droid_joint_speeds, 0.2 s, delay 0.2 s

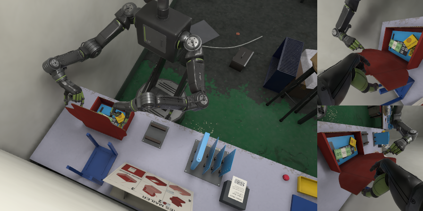R joints 71 13 -18 52 70 -95 -113, 663 -123 256, 60 26 -75, -48 87 -8, 41, tips 15 8 125, 15 86 126, 6 43 75, -10 40 66, -21 39 59. L joints 69 40 -49 94 81 -62 -65, 602 127 271, 69 -6 -72, 7 100 -1, 41, tips 15 -8 124, 15 -85 125, 7 -43 74, -10 -40 66, -21 -40 59. Torso joints 414. Base. Camera 844 546 1280, -38 -26 -89, -58 81 1

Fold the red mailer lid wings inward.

[0.15, -0.06, -0.03, -0.33, -0.01, 0.02, -0.17, 0.57, 0.000, 0.000, 0.000, 0.000, 0.000, 0.000, 0.000, 0.000, 0.000, 0.000, 0.000, 0.000, 0.000, 0.000, 0.000, -0.01, -0.02, 0.02, -0.13, 0.10, -0.01, -0.16, 0.57, 0.000, 0.000, 0.000, 0.000, 0.000, 0.000, 0.000, 0.000, 0.000, 0.000, 0.000, 0.000, 0.000, 0.000, 0.000, 0.000, 0.000, 0.000, 0.00]
